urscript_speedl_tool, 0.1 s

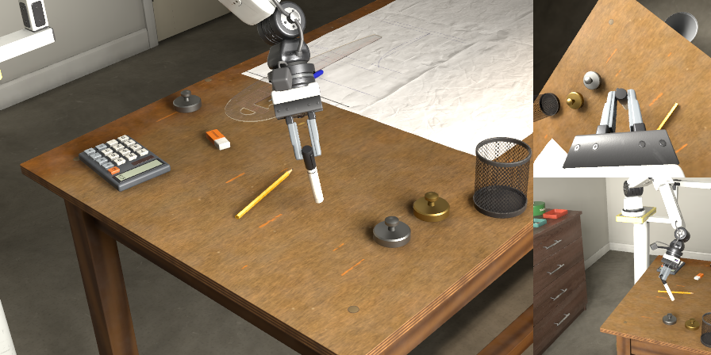R 11 636 1132, 14 83 -54, -99 14 -4, 15. Camera 777, -4 51 86, 100 8 0

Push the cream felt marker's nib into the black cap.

speedl(in_tool([-0.031, 0.039, 0.018, -0.05, -0.57, 0.38]), a=5)
rq_move(254)
